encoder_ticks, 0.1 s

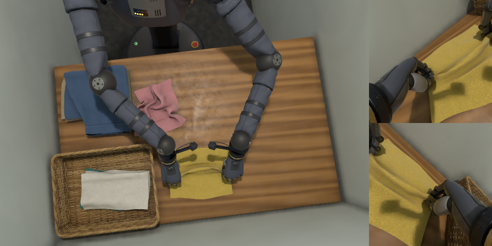R joints 73 -9 -85 40 41 -53 51, 708 101 16, 8 0 -100, 98 19 8, 0, tips 17 49 118, 19 65 125, 4 63 125, -13 59 122, -28 61 109. L joints 54 44 -54 75 50 -51 31, 689 305 17, 8 -11 -99, -100 -2 -8, 0, tips 18 -51 118, 20 -64 126, 3 -60 124, -13 -58 122, -28 -60 109. Torso joints 641. Base. Camera 604 134 1169, -10 0 -100, -2 100 0
2883,1945,1076,2503,2520,1451,2633,0,17,49,118,19,65,125,4,63,125,-13,59,122,-28,61,109,2659,2549,1429,2904,2613,1463,2397,0,18,-51,118,20,-64,126,3,-60,124,-13,-58,122,-28,-60,109,641,0,0,2048

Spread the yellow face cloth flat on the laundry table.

2882,1943,1077,2497,2522,1452,2630,1,20,74,103,20,40,115,4,51,120,-13,58,122,-28,60,109,2659,2548,1428,2900,2613,1462,2395,0,21,-75,102,20,-38,115,4,-50,120,-13,-57,122,-28,-58,109,640,0,0,2048
